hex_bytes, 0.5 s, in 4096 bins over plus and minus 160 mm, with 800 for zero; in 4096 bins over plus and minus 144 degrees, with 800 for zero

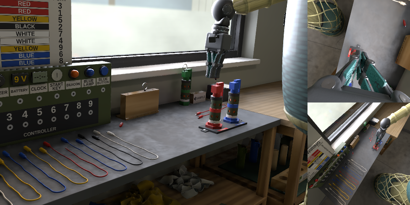R 230 200 1273, -9 99 -8, -69 0 72, 2. Base. Camera 423, 1 24 97, 100 -5 0

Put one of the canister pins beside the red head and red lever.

801802815800800800FFF800800800
